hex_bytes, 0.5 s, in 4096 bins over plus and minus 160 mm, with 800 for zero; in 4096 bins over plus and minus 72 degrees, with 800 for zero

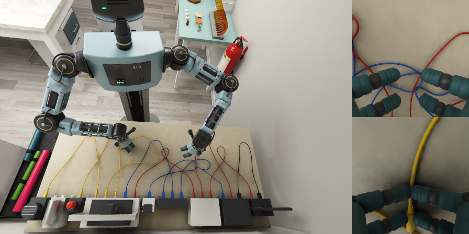R -183 992 300, 0 100 0, 76 0 -65, 0, tips 19 -6 108, 19 7 108, -19 10 108, -19 -11 108. L 205 883 242, 0 100 0, 94 0 34, 22, tips 19 19 109, 19 -19 109, -19 -19 109, -19 19 109. Base. Camera 984, 11 88 46, 99 -13 0

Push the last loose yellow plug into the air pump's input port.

7F08025888018007CDFFF8008067F38007F27F28007EB7F28008147F2800800800800800800CD5800800800800800800800800800800800800800800800
